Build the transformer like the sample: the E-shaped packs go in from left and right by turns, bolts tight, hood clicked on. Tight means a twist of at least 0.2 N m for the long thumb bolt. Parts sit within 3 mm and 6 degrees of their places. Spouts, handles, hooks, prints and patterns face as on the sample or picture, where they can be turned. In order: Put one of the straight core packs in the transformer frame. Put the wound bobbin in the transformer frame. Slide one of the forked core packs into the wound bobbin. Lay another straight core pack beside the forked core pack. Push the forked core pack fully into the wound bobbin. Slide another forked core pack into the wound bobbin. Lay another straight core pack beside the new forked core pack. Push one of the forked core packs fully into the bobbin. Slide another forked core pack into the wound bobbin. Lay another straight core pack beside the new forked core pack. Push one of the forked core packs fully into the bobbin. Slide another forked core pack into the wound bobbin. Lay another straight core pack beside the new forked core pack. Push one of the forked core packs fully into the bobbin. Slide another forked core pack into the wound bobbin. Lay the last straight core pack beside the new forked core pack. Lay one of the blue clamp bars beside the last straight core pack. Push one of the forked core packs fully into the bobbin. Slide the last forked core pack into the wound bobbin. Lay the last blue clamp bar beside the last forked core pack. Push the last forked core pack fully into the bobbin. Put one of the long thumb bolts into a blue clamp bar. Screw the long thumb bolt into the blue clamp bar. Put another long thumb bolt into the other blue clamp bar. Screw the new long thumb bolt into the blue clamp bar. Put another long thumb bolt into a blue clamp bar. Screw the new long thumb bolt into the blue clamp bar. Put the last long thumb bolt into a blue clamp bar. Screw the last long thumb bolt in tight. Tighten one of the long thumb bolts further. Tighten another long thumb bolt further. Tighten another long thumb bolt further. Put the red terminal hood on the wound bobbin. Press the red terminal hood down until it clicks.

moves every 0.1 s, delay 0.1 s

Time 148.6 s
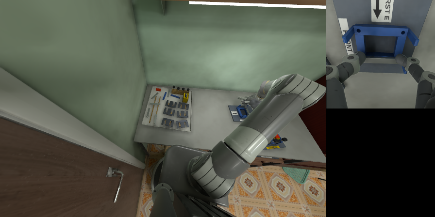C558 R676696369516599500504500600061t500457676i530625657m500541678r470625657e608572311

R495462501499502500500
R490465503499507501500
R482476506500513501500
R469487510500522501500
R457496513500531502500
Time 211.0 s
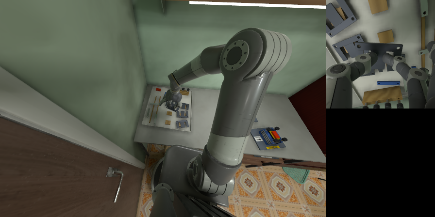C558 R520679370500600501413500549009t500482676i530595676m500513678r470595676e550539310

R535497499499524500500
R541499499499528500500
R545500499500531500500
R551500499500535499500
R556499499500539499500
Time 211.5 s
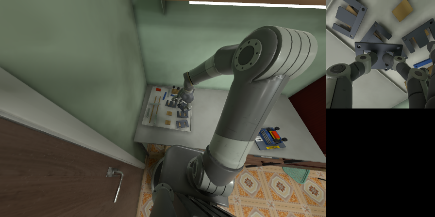C558 R542679370500600500450500587009t500482676i530595676m500513678r470595676e555536305

R560499499500542500500
R562499499500543500500
R563500498500543499500
R562500499500543499500
R562499499500544500500
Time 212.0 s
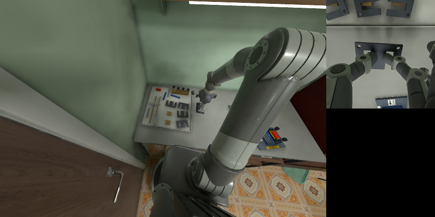C558 R576679369500600500530500595009t500482676i530595676m500513678r470595676e561536303

R562499499500543500500
R563500498500543499500
R562500499500543499500
R562499499500543499500
R563499499500544499500
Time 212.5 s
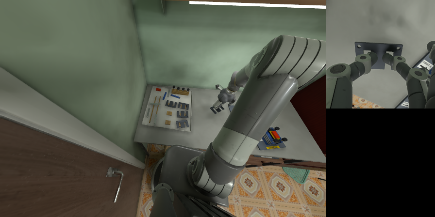C558 R611679368499600500592501540009t500482676i530595676m500513678r470595676e570541308

R563499499500544499500e521517512
R562499499501543499500
R562500499501543499500
R562500498500543499500
R560499499500542499500
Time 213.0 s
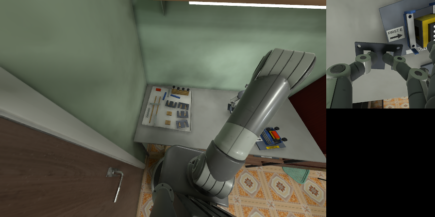C558 R646679368500600500590500456009t500482676i530595676m500513678r470595676e582553315

R557499499500540499500
R552500499501536499500
R547500499501533499500
R542499499500529499500
R537499499500525499500
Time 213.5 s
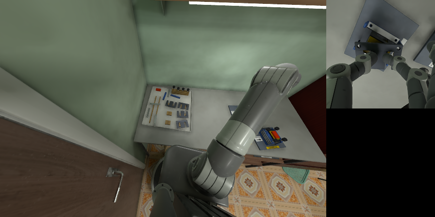C558 R676679367500600500538500407009t500482676i530595676m500513678r470595676e595570322

R531500500501521499500
R526500499501518500500
R520501499500514500500
R515504500500510499500
R510508500500507499500
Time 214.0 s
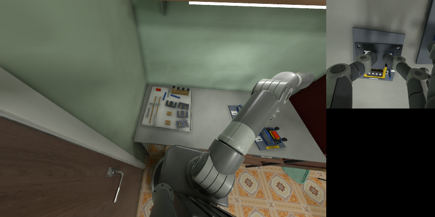C558 R691680367500600500503500400009t500482676i530595676m500513678r470595676e606585322

R506511500501504500500
R503511500501502500500
R501508500
hold
hold
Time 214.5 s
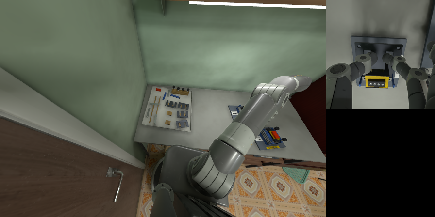C558 R693685367500600500497500400009t500482676i530595676m500513678r470595676e609591322

R500499499
hold
R500500500
R500505500500499500500
R500511500500498500500
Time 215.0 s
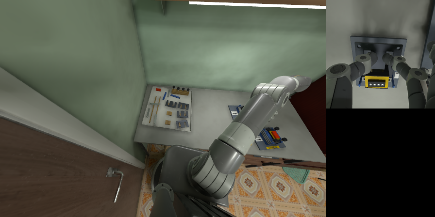C558 R693685367500600500497500400009t500482676i530595676m500513678r470595676e609591322

R501518500500497500500
R500521500500496500500
R497516500500497500500
R495507500
R494501500
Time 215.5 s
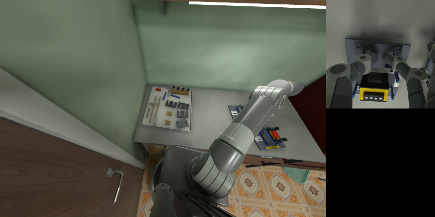C558 R693694366500600500503500400009t500482676i530595676m500513678r470595676e610595322

R495499500
R497499501
R499499502
R500499502
hold
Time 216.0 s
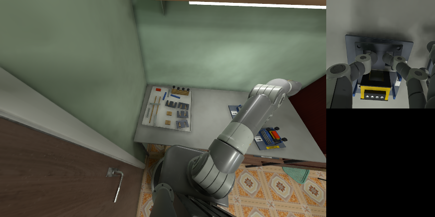C558 R691695367500600500503500400009t500482676i530595676m500513678r470595676e609594323

R499499500500502500500
R497499499500504500500
R495499499500504500500
R494500499
R493500500500501500500
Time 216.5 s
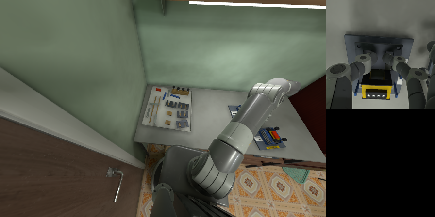C558 R690695367500600500498500400009t500482676i530595676m500513678r470595676e607593324

R493500500
R494499500
R495499499
hold
R499499500
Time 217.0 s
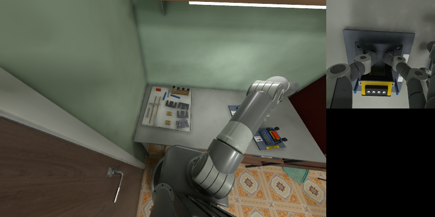C558 R687695367500600500497500400009t500482676i530595676m500513678r470595676e605590325

hold
hold
R497499500500500501500
R495500500500500502500
R494500500500500503500
R494499500500500504500
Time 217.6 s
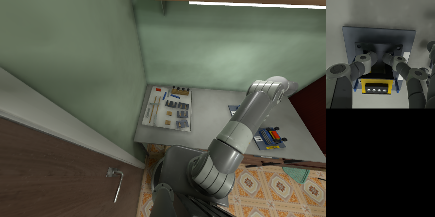C558 R685695367498600500497500400009t500482676i530595676m500513678r470595676e605590325

R495499500500500504500
R496499500500500503500
R498499500501500502500
hold
hold
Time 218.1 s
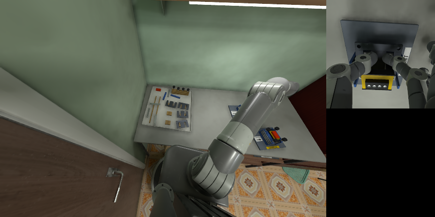C558 R683695367492600501497500400008t500482676i530595676m500513678r470595676e606591324

Rt500496499i500507496m500504500r500507496
Rm500503500
Ri500507496r500507496
R499501499t500494500i500507496m500504501r500507496
Rt500494501i500507496m500504501r500507496
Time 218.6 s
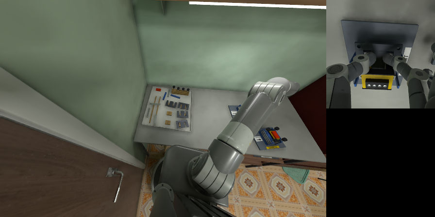C558 R683695367492600501497501400013t500478675i530602673m500514678r470602672e607591324

Rt500496501i500507496m500505501r500507496
Ri500507496m500506502r500507496
Ri500507496r500507496
Ri500507495r500507496
Ri500507495r500507495
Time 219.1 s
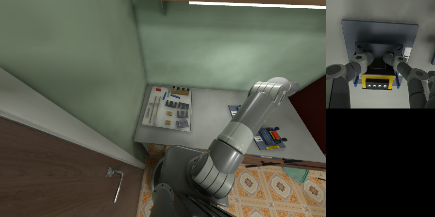C558 R683695367492600501498500400018t500474676i530613666m500515678r470612666e606591324

Ri500506495r500506495
Ri500506495r500506495
R500500499i500507494m500509500r500507495
R501498499500501500500m500510500
R503496498m500511500r500503497
